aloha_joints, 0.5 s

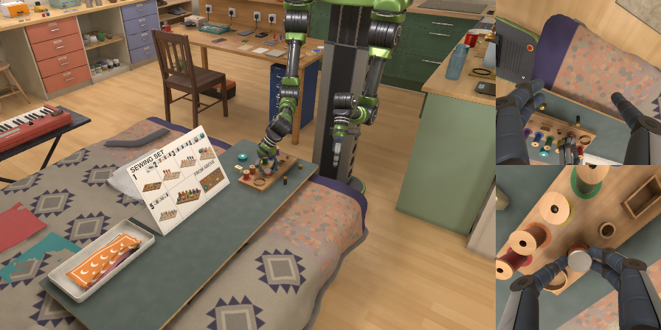R joints -23 25 73 -33 -81 -117, 619 -53 51, -4 2 -100, -76 65 5, 28, tips 0 -23 145, 12 23 146, -12 23 146. L joints -2 5 122 -14 -89 -162, 517 231 177, 1 0 -100, 94 34 1, 100, tips 0 59 146, 12 -58 146, -12 -58 146. Torso joints 535. Base. Camera 1828 671 1042, -68 -47 -56, -56 83 -1
[-0.038, 0.088, 2.131, -0.242, -1.547, -2.834, 0.79, 0.000, 0.059, 0.146, 0.012, -0.058, 0.146, -0.012, -0.058, 0.146, -0.400, 0.429, 1.279, -0.584, -1.411, -2.033, 0.23, 0.000, -0.023, 0.145, 0.012, 0.023, 0.146, -0.012, 0.023, 0.146, 0.535, 0.000, 0.000, 0.000]

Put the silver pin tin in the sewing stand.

[-0.038, 0.088, 2.130, -0.242, -1.547, -2.834, 0.79, 0.000, 0.059, 0.146, 0.012, -0.058, 0.147, -0.012, -0.058, 0.147, -0.401, 0.428, 1.266, -0.585, -1.401, -2.025, 0.25, 0.000, -0.025, 0.145, 0.012, 0.025, 0.146, -0.012, 0.025, 0.146, 0.535, 0.000, 0.000, 0.000]
